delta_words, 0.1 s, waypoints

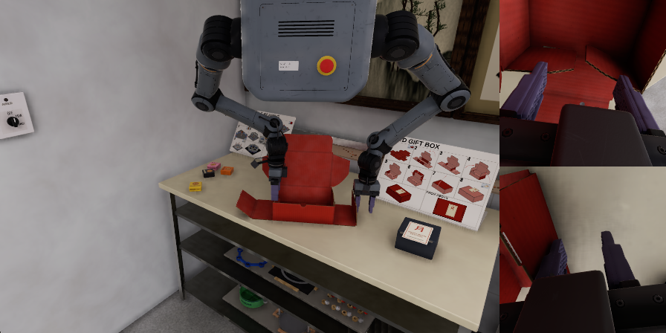R 453 696 1183, 0 100 -1, 99 0 -16, 44. L 97 643 1237, 0 100 1, -16 1 -99, 81. Base. Camera 1533, -1 39 92, 100 2 0

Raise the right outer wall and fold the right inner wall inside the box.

R right 6 down 19 near 1 tipaway 0 open 1 L left 2 down 10 away 1 tipnear 1 open 1 B500500500
